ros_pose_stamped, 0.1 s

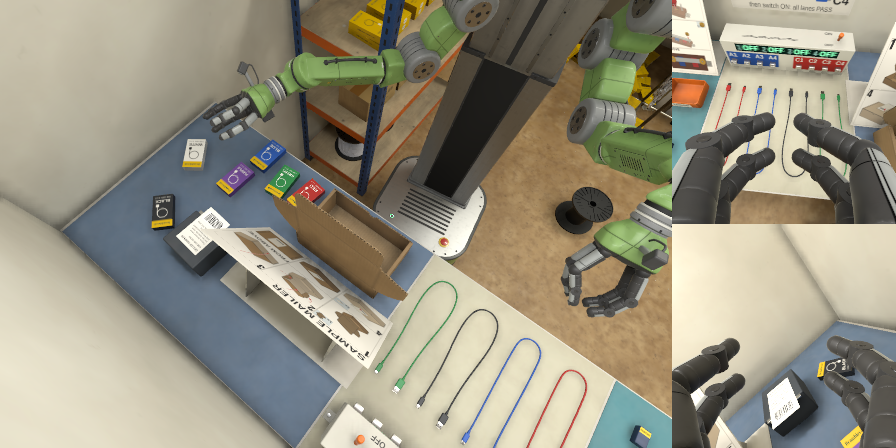R 543 -537 1047, 91 -41 -9, -38 -71 -59, 76, tips 18 -46 147, 18 46 146, -18 46 146, -18 -46 146. L 571 285 1143, 69 -4 -72, -7 -100 0, 15, tips 18 16 147, 18 -16 146, -18 -16 147, -18 16 147. Base. Camera 909 -23 1763, -36 -18 -91, -49 87 2
right_pose: {position: {x: 0.5427, y: -0.5372, z: 1.0468}, orientation: {x: -0.636, y: 0.373, z: -0.672, w: 0.072}}
right_gripper: {position: 0.0762}
right_thumb: {thumb_x: 0.0184, thumb_y: -0.0464, thumb_z: 0.1467}
right_index: {index_x: 0.0184, index_y: 0.0458, index_z: 0.1464}
right_middle: {middle_x: -0.0184, middle_y: 0.0458, middle_z: 0.1464}
right_ring: {ring_x: -0.0184, ring_y: -0.0458, ring_z: 0.1464}
left_pose: {position: {x: 0.5712, y: 0.2848, z: 1.1428}, orientation: {x: 0.927, y: -0.033, z: 0.374, w: 0.011}}
left_gripper: {position: 0.0153}
left_thumb: {thumb_x: 0.0184, thumb_y: 0.0155, thumb_z: 0.1470}
left_index: {index_x: 0.0184, index_y: -0.0157, index_z: 0.1465}
left_middle: {middle_x: -0.0184, middle_y: -0.0157, middle_z: 0.1467}
left_ring: {ring_x: -0.0184, ring_y: 0.0156, ring_z: 0.1466}
base: {forward: 0.0000, left: 0.0000, turn_left: 0.000}

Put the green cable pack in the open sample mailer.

right_pose: {position: {x: 0.5371, y: -0.5158, z: 0.9940}, orientation: {x: -0.750, y: 0.316, z: -0.581, w: 0.035}}
right_gripper: {position: 0.0765}
right_thumb: {thumb_x: 0.0184, thumb_y: -0.0463, thumb_z: 0.1467}
right_index: {index_x: 0.0184, index_y: 0.0461, index_z: 0.1464}
right_middle: {middle_x: -0.0184, middle_y: 0.0461, middle_z: 0.1464}
right_ring: {ring_x: -0.0184, ring_y: -0.0461, ring_z: 0.1464}
left_pose: {position: {x: 0.5716, y: 0.2846, z: 1.1430}, orientation: {x: 0.927, y: -0.033, z: 0.374, w: 0.011}}
left_gripper: {position: 0.0155}
left_thumb: {thumb_x: 0.0184, thumb_y: 0.0147, thumb_z: 0.1464}
left_index: {index_x: 0.0184, index_y: -0.0164, index_z: 0.1470}
left_middle: {middle_x: -0.0184, middle_y: -0.0165, middle_z: 0.1471}
left_ring: {ring_x: -0.0184, ring_y: 0.0164, ring_z: 0.1471}
